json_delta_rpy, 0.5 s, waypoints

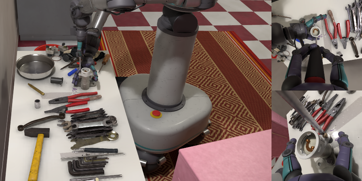R 334 7 47, 18 85 -50, 79 -42 -44, 83, tips 0 -49 96, 8 48 97, -8 48 97. L 351 -9 160, -2 1 -100, 32 95 0, 7, tips 0 10 95, 8 -5 94, -8 -12 96. Camera 475 1153 838, -24 -78 -58, -97 21 11

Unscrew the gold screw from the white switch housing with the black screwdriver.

{"right": {"position": {"x": 0.1, "y": -0.1, "z": 0.0}, "thumb": {"thumb_x": 0.0, "thumb_y": 0.5, "thumb_z": 0.0}, "index": {"index_x": 0.0, "index_y": -0.1, "index_z": 0.1}, "middle": {"middle_x": 0.0, "middle_y": -0.1, "middle_z": 0.1}}, "left": {"position": {"x": 2.9, "y": 2.2, "z": -0.2}, "rotation": {"roll": -0.1, "pitch": 0.1, "yaw": -67.2}, "grip": 0.00, "thumb": {"thumb_x": 0.0, "thumb_y": -19.9, "thumb_z": -11.9}, "index": {"index_x": 0.0, "index_y": 9.1, "index_z": -4.8}, "middle": {"middle_x": 0.0, "middle_y": 20.4, "middle_z": -11.1}}}
